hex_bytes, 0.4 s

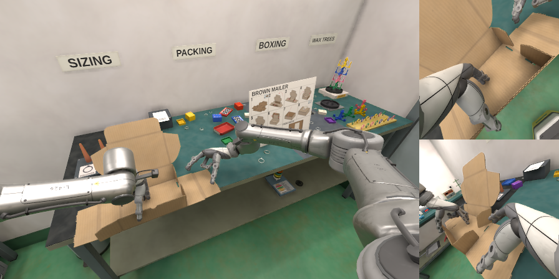R -38 561 519, -51 53 -67, -77 5 63, 104, tips 9 -10 133, 26 112 135, 7 113 135, -11 43 71. L -231 587 390, 7 93 -37, 21 -37 -90, 102, tips 9 6 133, 25 -113 135, 7 -111 135, -11 -44 72. Base. Head -23 37. Camera 1447, 0 60 80, 100 0 0

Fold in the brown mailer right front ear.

7F88BD872667AED980000800800800800800800800800800800800800800800800800800800003800800800800800800800800800800800800800800800800800
